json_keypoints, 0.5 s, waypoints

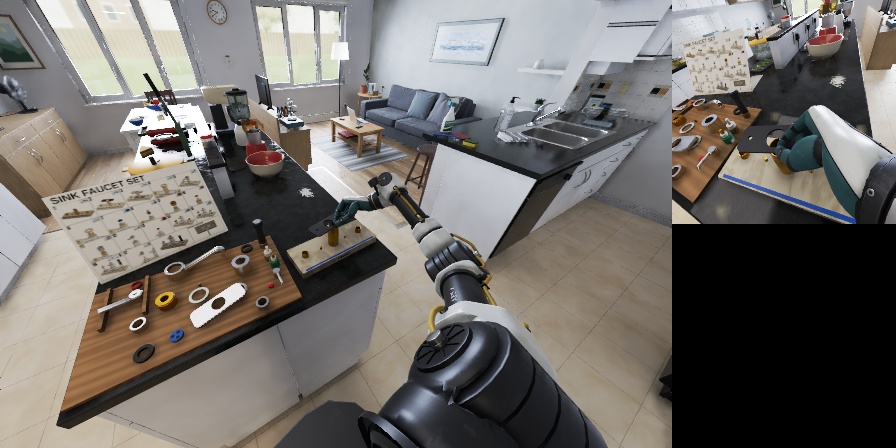R 515 -484 132, 10 74 -67, 99 -13 1, 0, tips 16 43 123, 17 53 124, 7 45 64, -10 43 57, -22 41 52. Base. Head -42 38. Camera 57 -64 624, 58 -52 -63, -67 -74 0
{"arm": {"points": [503.2, -572.5, 211.9, 505.5, -482.8, 131.5, 525.3, -485.5, 131.6], "thumb": [16.0, 42.7, 122.6], "index": [16.7, 53.4, 124.1], "middle": [6.6, 44.6, 64.1], "ring": [-10.2, 43.1, 57.1], "little": [-22.0, 41.4, 51.9]}, "base": [0.0, 0.0, 0.000], "head": [-0.733, 0.671]}

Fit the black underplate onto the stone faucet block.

{"arm": {"points": [505.0, -569.9, 208.6, 507.3, -480.3, 128.2, 527.1, -482.9, 128.3], "thumb": [15.6, 48.2, 120.8], "index": [17.7, 47.4, 122.3], "middle": [6.6, 45.6, 60.9], "ring": [-10.1, 44.1, 54.3], "little": [-22.2, 43.1, 49.1]}, "base": [0.0, -0.1, 0.000]}
